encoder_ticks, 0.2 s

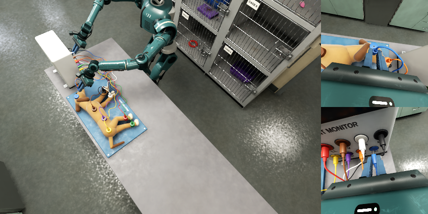R joints 98 8 -118 59 -106 37 -129, 713 -23 115, 68 18 -71, 30 -95 5, 13. L joints 89 40 -89 57 -116 52 38, 735 375 163, 68 15 -72, 21 -98 0, 13. Torso joints 404. Base. Camera 553 1192 1266, -23 -40 -89, -92 38 7
3161,2134,701,2720,841,2469,578,13,3061,2504,1030,2697,727,2638,2481,13,404,0,0,2048

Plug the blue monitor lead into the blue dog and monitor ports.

3136,2123,697,2692,834,2454,575,0,3053,2456,1041,2599,755,2617,2422,0,404,0,0,2048
